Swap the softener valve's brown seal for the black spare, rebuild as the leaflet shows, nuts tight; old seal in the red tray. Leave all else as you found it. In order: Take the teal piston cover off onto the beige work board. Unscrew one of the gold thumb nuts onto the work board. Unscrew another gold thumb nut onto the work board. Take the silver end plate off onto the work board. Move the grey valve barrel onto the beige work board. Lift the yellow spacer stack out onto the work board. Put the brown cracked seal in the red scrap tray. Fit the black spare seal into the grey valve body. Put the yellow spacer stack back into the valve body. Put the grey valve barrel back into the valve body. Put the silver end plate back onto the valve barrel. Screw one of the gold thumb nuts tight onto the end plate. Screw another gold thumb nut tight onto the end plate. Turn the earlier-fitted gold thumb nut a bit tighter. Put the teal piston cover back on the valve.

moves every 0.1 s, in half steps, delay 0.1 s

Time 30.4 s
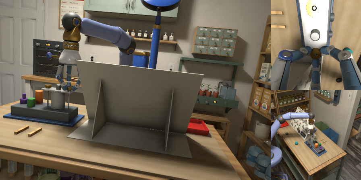C511 R436541439500600500559500581022t500481647i517510647m484509647e487490501

R500500500500472500500t500507497i493496496m508496496
R500498500500436500500t500507497m508495496
R500498500500404498500
R500498502500386498500t500508497i491494496m509494496
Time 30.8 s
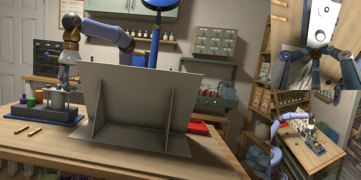C511 R436541438500600500532500595021t500482647i517510646m484509647e486489502

R500498502500380500500t500509496i490494495m510494495e489488511
R500498500500376500500i490493495m511494494
R500498500500378500500i491493495
R498500500500378498500i496488496
